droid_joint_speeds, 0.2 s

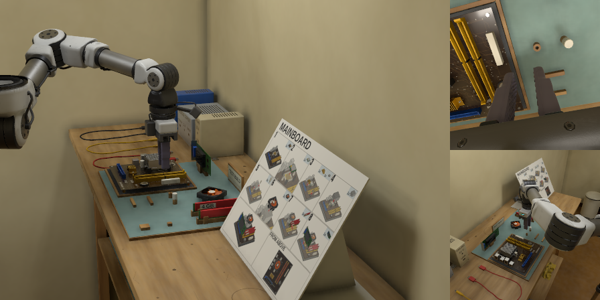R joints -70 109 87 124 72 82 -53, 631 43 100, 0 0 -100, 0 -100 0, 22. Torso joints 563. Camera 226 -1751 728, 29 91 -31, 95 -30 0

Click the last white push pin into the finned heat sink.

[0.54, 0.00, 0.19, -0.04, 0.09, -0.14, -0.45, 0.80, 0.000]
